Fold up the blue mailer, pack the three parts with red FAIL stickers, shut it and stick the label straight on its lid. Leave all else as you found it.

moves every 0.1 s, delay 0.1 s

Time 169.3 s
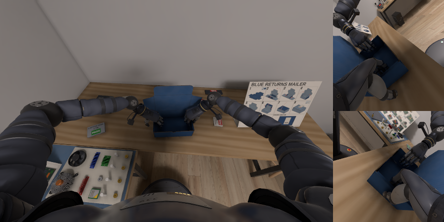C552 R540656345499600501403500477003t516536624i520555626m503553624r487549622l473550609e605592291 L481657342500600500400500508059t516488624i521413625m504414625r488418622l472413609e401575304 E499552

Lt503471496i500511500m500511500r496508502l499516502
Lt504472493i502509502m499509503r495508502l501514500
Lt503478492i502517498m499513499r496508502l501508500
Lt504473488i503517498m499515497r499510501l501506499
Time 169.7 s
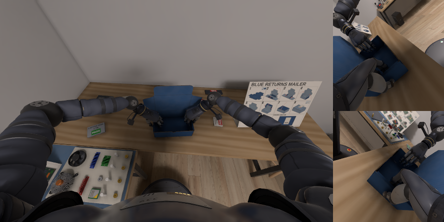C552 R540656345500600501403500477003t516536624i520555626m503553624r487549622l473550609e605592291 L480657342500600500400500508022t519458622i522420626m503421627r482425625l470432612e401574304 E499552

Lt503470484i503517497m500516495l501506499
Lt502470485i502517497m501516495
Lt500470484m501516494
Lt499470484m501515494r501503499
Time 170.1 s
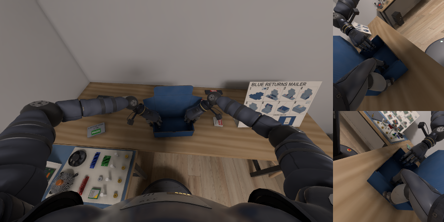C552 R540656345500600501403500477003t516536624i520555626m504552624r487549622l473550609e606592290 L480657342500600500400500509012t520456623i526427625m503430625r482431626l471437611e401574304 E499552

Lt499471484m501515494r500503500
hold
Lt500480490i499506499m501509497
L506499501t500493497i500502500m500503499r500499500
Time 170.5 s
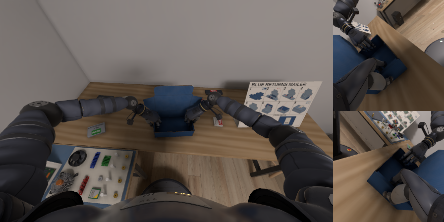C552 R540656345500600501403500477003t516536624i520555626m504552624r487549622l473550609e606592290 L480657342499600500400499508003t519452622i526432624m503435623r482435626l471438611e401574304 E499552

L507499501t500501500i500499500m500499500r500498499l500499500
L507499501t500501500i500497500m500497500r500496499l500497500
L507499501t500501499i501495500m500495500r500495499l500495500
L506499501t500500498i501495500m500495500r500495500l501495500
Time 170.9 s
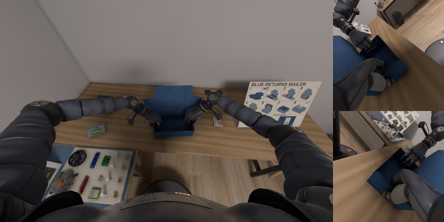C552 R540656345500600501403500477003t516536624i520555626m503553624r487549622l473550609e606592291 L481657342500600500400500508013t520459624i527430625m503433623r482432625l471436611e401574304 E499552

L505497501t497512499i498497500m500496501r503493498l501493499
L503488502t496515500i496500501m501499502r503497498l502494499
L501477504t495517500i495502501m501501502r504500498l501495499
L498472504500501500500t497509501i496504501r503503499l500498499
